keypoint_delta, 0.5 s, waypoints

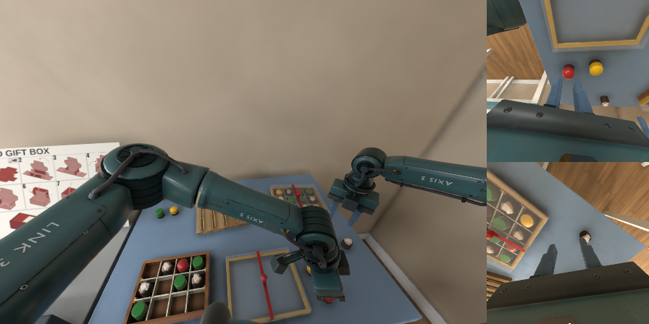R 309 428 330, 1 100 0, 80 -1 -60, 44. L 195 443 157, 36 93 -5, 15 0 99, 22. Base. Camera 518, 0 55 83, 100 0 0

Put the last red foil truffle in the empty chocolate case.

R500500500 L513511496501500525500500481 B500500500
